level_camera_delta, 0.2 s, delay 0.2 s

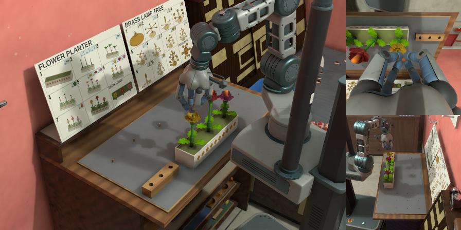R 71 830 1264, -10 99 6, -98 -9 -16, 10, tips 0 -14 158, 14 0 157, 0 16 158, -15 0 157. Camera 1089, 0 57 82, 100 -1 0

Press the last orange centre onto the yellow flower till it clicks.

R506509518501500500490t500503499i497500499m500496498r502500499
